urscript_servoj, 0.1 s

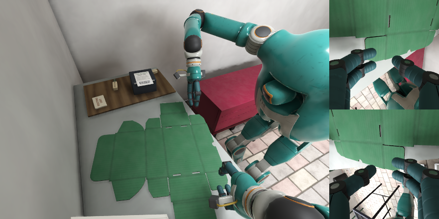R joints 92 86 -61 125 -75 52 -15, 457 -129 77, 16 57 -81, -23 -77 -59, 24, tips 0 -21 146, 12 20 147, -12 20 147. L joints 87 65 -46 81 -64 89 -70, 546 185 73, -17 -57 -81, -22 -78 59, 24, tips 0 21 145, 12 -20 146, -12 -20 146. Torso joints 395. Base. Camera 768 291 530, -27 -66 -70, -92 38 0
servoj([1.6019, 1.5048, -1.0631, 2.1871, -1.3160, 0.9095, -0.2564]) # right
rq_move(207) # right
set_thumb([0.000, -0.021, 0.146]) # right
set_index([0.012, 0.020, 0.147]) # right
set_middle([-0.012, 0.020, 0.147]) # right
servoj([1.5206, 1.1403, -0.8012, 1.4079, -1.1158, 1.5614, -1.2257]) # left
rq_move(207) # left
set_thumb([0.000, 0.021, 0.145]) # left
set_index([0.012, -0.020, 0.146]) # left
set_middle([-0.012, -0.020, 0.146]) # left
set_torso([0.395])
set_base([0.000, 0.000, 0.0000])

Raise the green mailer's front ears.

servoj([1.5759, 1.4992, -1.0750, 2.1909, -1.3537, 0.8859, -0.2575]) # right
servoj([1.4869, 1.1332, -0.8059, 1.4077, -1.1309, 1.5368, -1.2494]) # left
rq_move(206) # left
set_index([0.012, -0.020, 0.147]) # left
set_middle([-0.012, -0.020, 0.147]) # left
set_base([0.000, 0.000, 0.0001])
